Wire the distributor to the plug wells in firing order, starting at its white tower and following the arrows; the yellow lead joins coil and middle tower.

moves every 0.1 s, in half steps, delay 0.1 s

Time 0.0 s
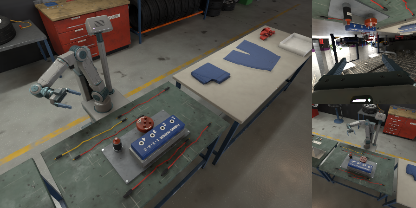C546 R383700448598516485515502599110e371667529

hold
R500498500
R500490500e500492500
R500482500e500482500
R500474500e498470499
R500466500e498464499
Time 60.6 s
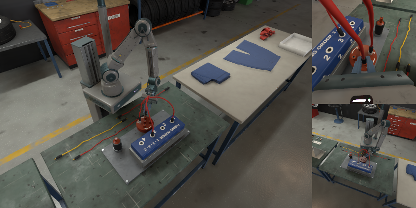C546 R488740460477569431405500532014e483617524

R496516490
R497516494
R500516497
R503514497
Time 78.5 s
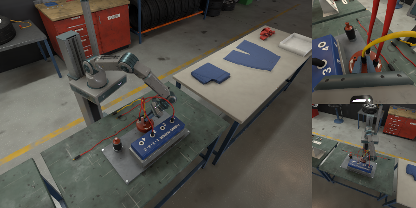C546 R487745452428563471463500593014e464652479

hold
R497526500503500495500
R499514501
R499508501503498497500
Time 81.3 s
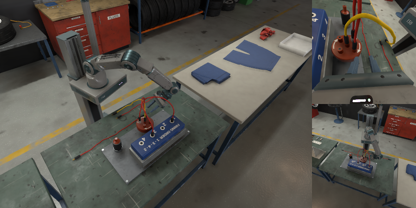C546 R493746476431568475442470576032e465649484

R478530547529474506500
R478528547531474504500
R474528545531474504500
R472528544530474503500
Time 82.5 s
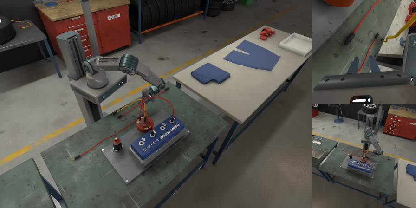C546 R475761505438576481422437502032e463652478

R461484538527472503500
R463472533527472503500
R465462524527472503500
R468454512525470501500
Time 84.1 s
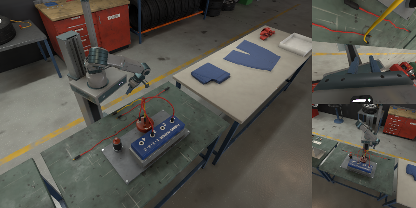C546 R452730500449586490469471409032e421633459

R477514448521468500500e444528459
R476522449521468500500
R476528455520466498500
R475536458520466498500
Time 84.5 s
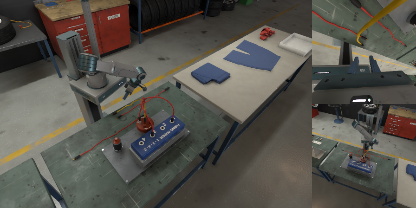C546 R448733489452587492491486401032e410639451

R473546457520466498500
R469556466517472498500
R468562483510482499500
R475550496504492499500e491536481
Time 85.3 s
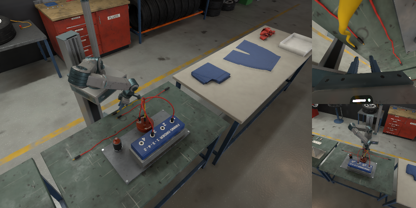C546 R439749481455589494515500401032e402650443

hold
R485524516507494499500
R471550534513488496500
R463568539517486495500
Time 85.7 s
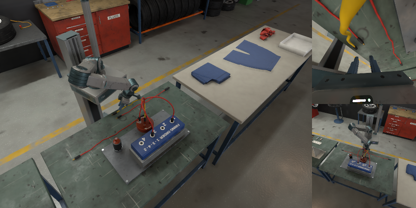C546 R437752483456589495517503402032e402654442

R461574535519486494500e484568476
R463580525514488495500e483572475
R467578517510492496500e487568479
R475564509
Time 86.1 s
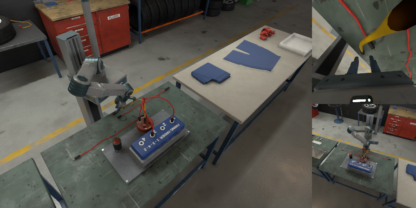C546 R429768489459591501527513405032e400668437

R483546505
R490524501
R497508500500500500500
hold
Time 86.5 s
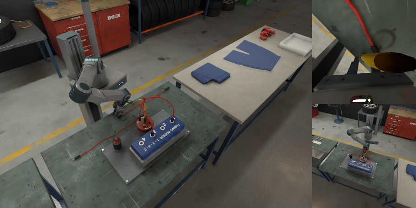C546 R426776490459591502527515405032e400673436

hold
hold
R500500500500500500468
hold
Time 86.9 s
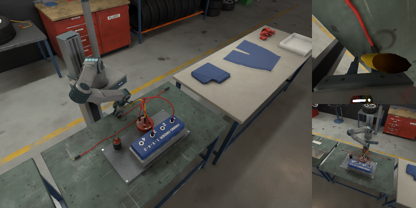C546 R426776490459591502528515405032e400673436

hold
hold
R500496497
R505474490499502499500
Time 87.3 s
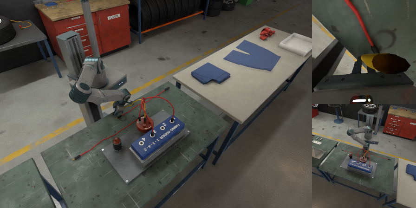C546 R426776490459591502528515405014e400672436

R511450482496504498500e481456509
R520444468485512498500e487446512
R526450458476520497500
R529458452473524494500
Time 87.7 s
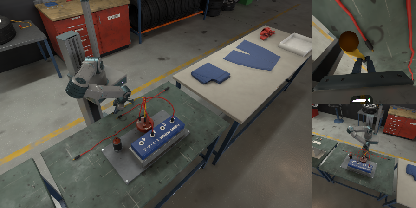C546 R430766484461592497520505402014e397662439

R529466452471526491500
R530472449471526489500e498462513
R530472449472524487500e495468512
R527472449474524486500e491468514
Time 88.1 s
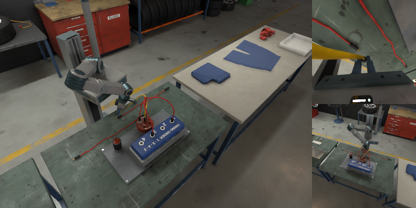C546 R436759474466593485501484401014e397653442

R524472449473524484500e489466515
R521470449475524482500
R517468450477524480500
R511466450477524478500
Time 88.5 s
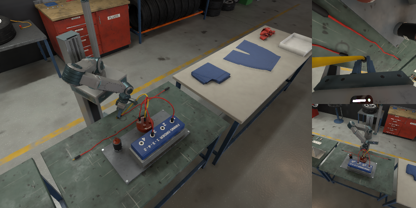C546 R441753463474593473481468407014e393646445

R507466451477524478500
R500464452479524476500e454472517
R498464453482522474500
R495466453483522472500
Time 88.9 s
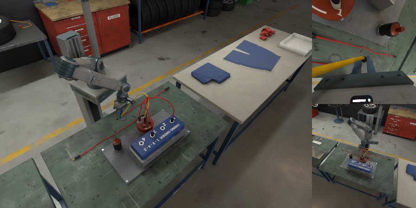C546 R442745453485592463459460418014e384639449

R494468452484522474500
R494468452487522471500e438488524
R496470450489522470500e432494520
R496470450490522468500e434500519
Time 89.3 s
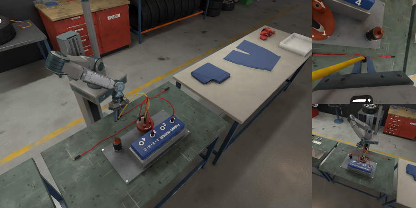C546 R441739443497590456439463430014e371636454

R497472449490520468500e437504519
R499474448492520467500e435510518
R499476448495520467500e438518515
R500480446499520466500e440526511
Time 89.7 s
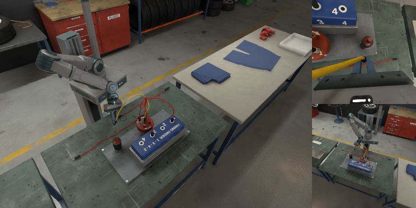C546 R440733432511586450422477442014e358638458

R504484445499520466500e443532505
R506490438500518467500e452540500
R512496433503516470500e462544494
R515504436502510482500e484540485
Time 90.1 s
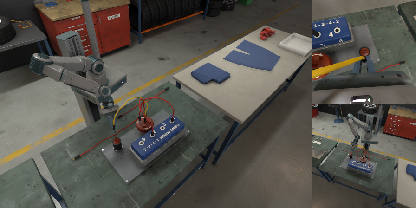C546 R442731419524583449412497453014e348645458

R515512448500504492500
R511512471
R503504489
hold
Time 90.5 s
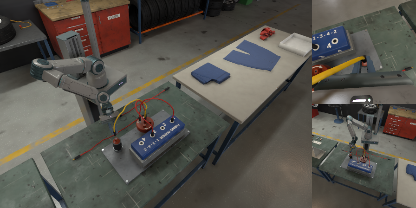C546 R444733412526582449411500455014e349649455

hold
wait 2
R501500501
hold
hold
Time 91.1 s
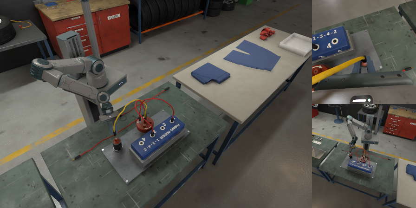C546 R444733412526582449411500455014e349649455

hold
R501512504
R503526506499502499500
R501526504
R500520500
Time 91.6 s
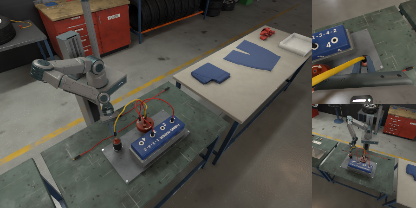C546 R444736413526581448411500455014e349652453

R503514495
R505516490e502518490
R505516493e499520490
R500516500
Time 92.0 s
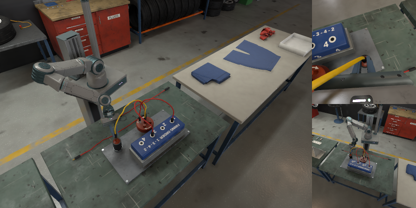C546 R445739411526581448410500455014e350655452

hold
hold
hold
R501510501503498500500
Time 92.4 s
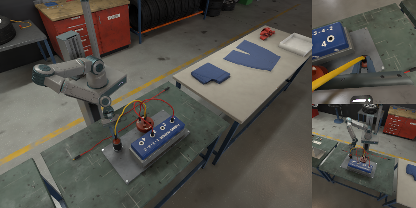C546 R445741412526581448410500455014e350656451

R501516501
R501524501503500500500
R501530501
R501536501506500500500
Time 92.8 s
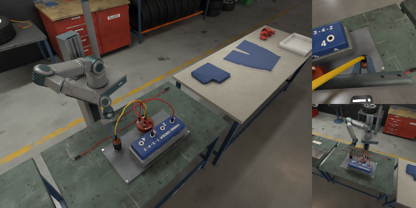C546 R445742412526581447411499455014e350657451

R501534501507500502500
R500534503e502522490
R503534503
R503524503
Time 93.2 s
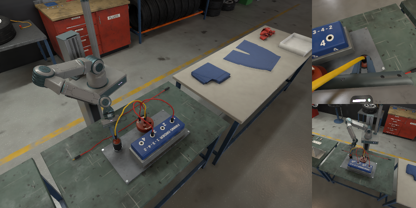C546 R445742412527580446411500455014e349658450

R501512501507500502500
R501506501
R501500501
R501496501503500500500
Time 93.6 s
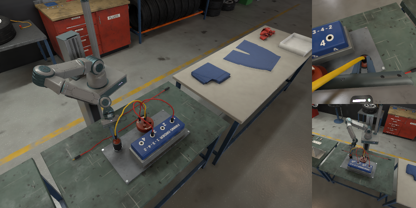C546 R445742411526581448411500455014e350657451

hold
hold
R501496501500500500510
hold
R501496501
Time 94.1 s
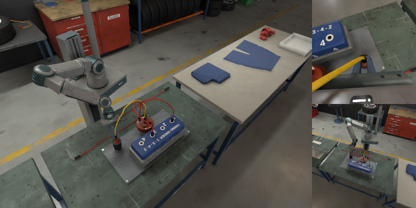C546 R445742412526581448411500455024e350656451

hold
R499498501
R495490510
R492478518e488486514
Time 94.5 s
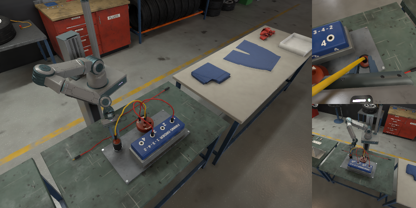C546 R445741412526582448411500455024e350655452

R486460526e480472526
R480446534e475456538
R468442537502506496500e466450549
R460446530502514493508e460458552
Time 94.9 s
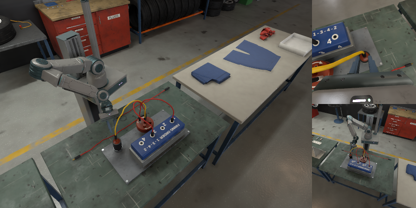C546 R440731419526581448410501456024e345647459

R461464516503524489500e467478538
R470484505506532486500e476498519
R480496499507534483500e484510506
R482500498505536485500e487514501
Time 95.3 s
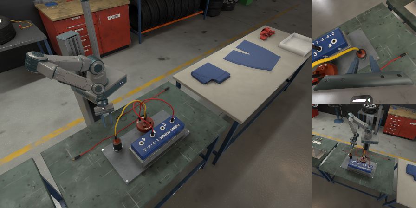C546 R433726421523581446404511476032e339645464

R482498498504536483500e492514500
R483500496504536483500e490514498
R483502496504534483500e490516498
R483502496504534483500e492516497
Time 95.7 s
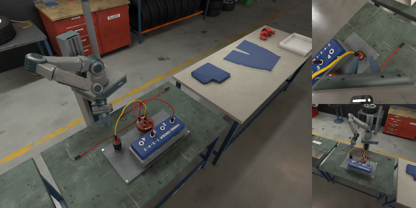C546 R430726420518580443403523502032e337648464

R483500496504536483500e492516497
R483502496504536483500e493518495
R483504496501534483500e493518495
R482502495501534483500e495518497
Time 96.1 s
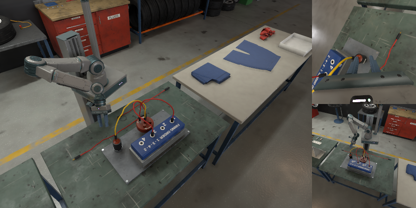C546 R426726419513580441410534527032e335651464

R483504493501536483500e493518495
R485504495501536483500e495518494
R485504495501534483500e495518494
R483504496501534483500e495520494
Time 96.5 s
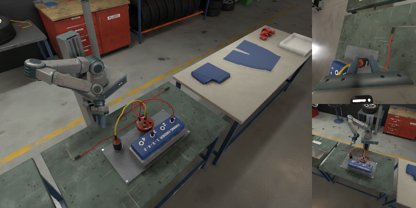C546 R423727418508579439425545548032e334655463

R482504495500536482500
R485506495500536482500
R485506495500534482500
R485506495498534483500e496524493
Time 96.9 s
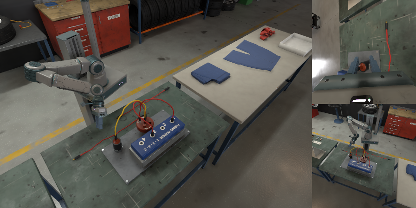C546 R419728417502578438446553565032e333659462

R485506495498534483500e496526493
R485506495498534483500e496524493
R485506495498534483500e499522493
R485508495497536481500e496524493
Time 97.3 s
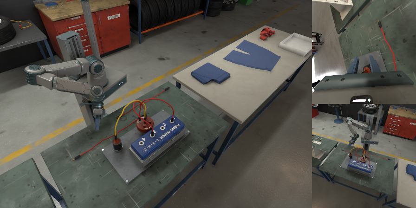C546 R416729416497578437471559575032e332664460

R485508495497536481500e495524494
R485508495497534481500e500524494
R486506496495534483500e499524493
R486508496495534483500
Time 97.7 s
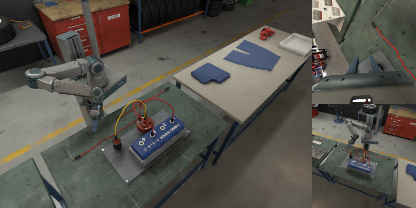C546 R413731415491577437499563577032e331670459

R486508496495534483500
R486510496495534483500
R488510495494534481500e502530493
R488510495494534481500e502534493
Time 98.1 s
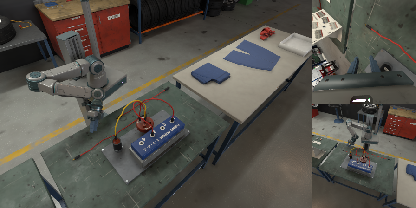C546 R410733414485576437526564572032e331675458

R488510495492534483500e502530493
R486510496492534483500e503524495
R487512498492534483500e509498495
R487510498492534483500e509492495
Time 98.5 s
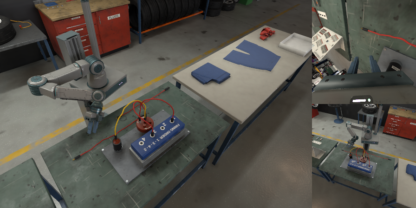C546 R407735413479576438551563559032e332679457

R489512497492534483500e513492494
R489512497492534483500e513486494
R489512497491534484500e515480492
R492512497491534484500e516478491
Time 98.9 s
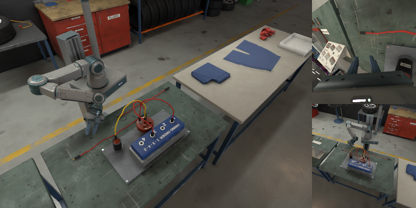C546 R405738413473575439571558540032e334676455

R492514497491534484500e513494491
R492514497490534482500e512494492
R492514500490534482500e515490492
R490512498488534484500e517480492
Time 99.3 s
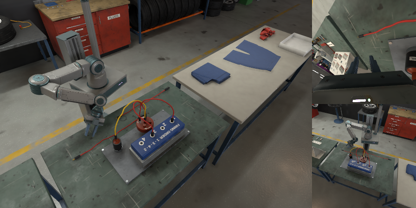C546 R403741412468574441585550516032e337674453

R492514497489534485500e516482491
R492514497488534484500e516494491
R493514498488534484500e516492491
R493514498487534485500e518492490
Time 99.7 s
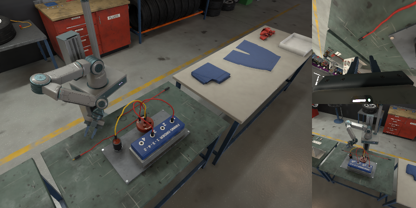C546 R401744411462573444591540490032e340671452

R493514498487532485500e522482491
R493514498487532485500e515490492
R492512497487534485500e512496492
R492512497487534485500e519492491
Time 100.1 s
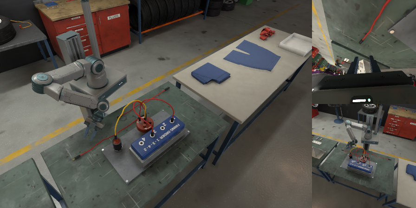C546 R400746411456573447589528465032e344670450

R492514497485534486500e516496491
R490512495485534486500e512510492
R490514495485532486500e510502493
R490514495485532486500e513496494
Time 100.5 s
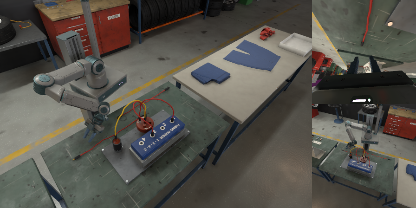C546 R398749410451572451580514442032e347670448

R490516495484534488500
R486522494486532488500
R478534485489524491500
R474542480493514495500
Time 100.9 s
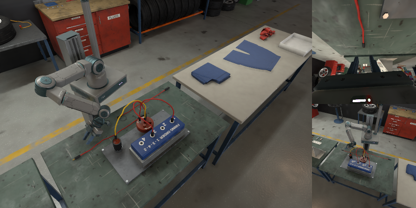C546 R395754408447571455566502425032e347673447

R482530486496506498500
R493512495
hold
hold
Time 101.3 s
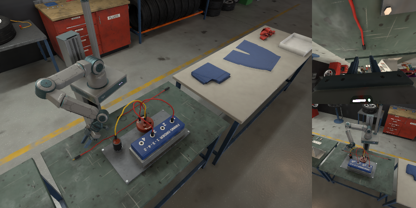C546 R392758406446571455564500423032e347676447

R488520487500496500500
R476540476500492500500
R465556470500490500500e478530509
R463558468500490500500e478534509
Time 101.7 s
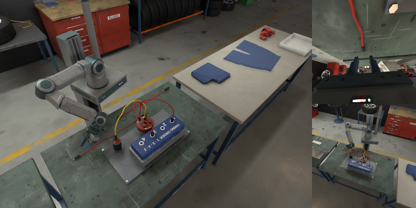C546 R388765402448571452567500426032e344679448

R465558470e480532507
R467550473500496500500e488530505
R473542479e494522503
R481530485e494514503
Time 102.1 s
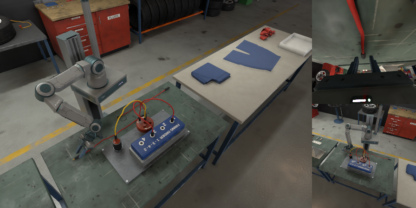C546 R381776396449571451569500428032e341685449

R492514491e500512500
hold
R500500500
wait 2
R499502499
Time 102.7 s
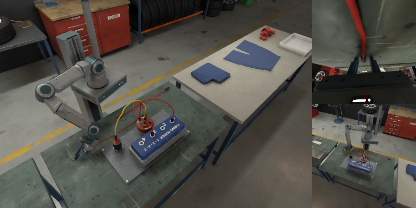C546 R380778395449571451570500428032e341687449

R497506497500500500468
hold
hold
hold
R496500498
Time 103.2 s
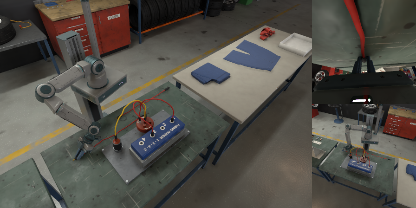C546 R380778395449571451570500428014e341687449

R496476496503498503500
R499446493504494504500
R506416492510486508500
R510404491515478514500e502418511
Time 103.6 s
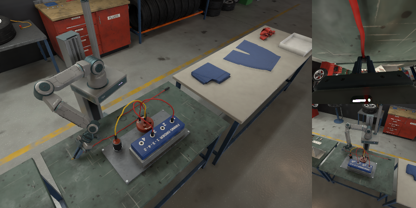C546 R380769394450571451573504432014e341678450

R513404491518474517500e506418513
R514410495519472518500e512422513
R516414497517470519500e515422516
R518416500517470519500e516426518
